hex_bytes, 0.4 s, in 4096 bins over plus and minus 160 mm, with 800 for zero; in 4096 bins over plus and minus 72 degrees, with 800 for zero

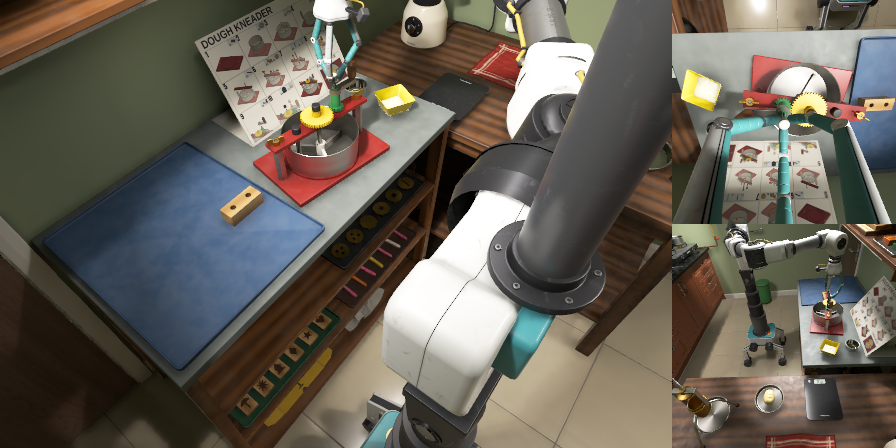R -35 613 951, -5 100 -2, -94 -5 -33, 11, tips 0 -12 198, 10 6 198, -11 5 198. Base. Camera 1677, -4 78 63, 100 5 0

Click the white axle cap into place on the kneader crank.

8097FB847800800800FFF8008008008008008007FE810800800800800
